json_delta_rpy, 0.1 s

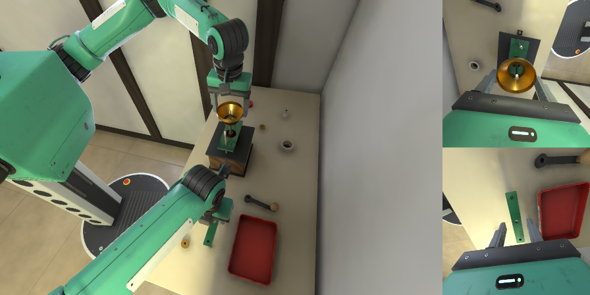R 616 -196 891, 0 1 -100, 97 -23 0, 45. L 657 79 1054, -1 0 -100, -97 23 1, 83. Base. Camera 688 -379 1474, -9 60 -80, 100 7 -6

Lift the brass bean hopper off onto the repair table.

{"right": {"position": {"x": 2.6, "y": 16.1, "z": 18.0}, "rotation": {"roll": 2.4, "pitch": -0.8, "yaw": 0.0}, "grip": 0.67}, "left": {"position": {"x": -0.2, "y": 0.3, "z": 19.8}, "grip": 0.67}}
